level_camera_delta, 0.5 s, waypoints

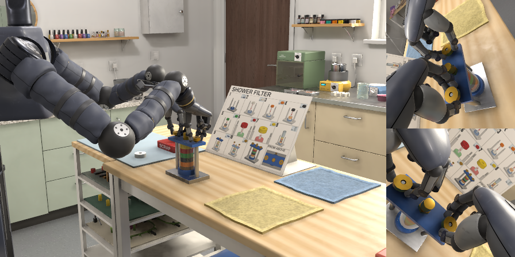R 1 367 1432, 0 100 -1, 67 1 74, 20, tips 18 30 124, 23 63 124, 6 66 125, -10 40 63, -21 39 57. L -66 368 1518, -1 100 0, -79 -1 61, 21, tips 15 -30 123, 24 -66 125, 6 -68 124, -10 -41 61, -21 -40 55. Base. Camera 1370, 0 23 97, 100 2 0

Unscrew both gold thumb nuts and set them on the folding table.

R503499499501372501486t500500500i500501500m500500500r500500499l500500500 L502499500500371500487t500501500i500499500m500500500r500500500l500499499 B500500500
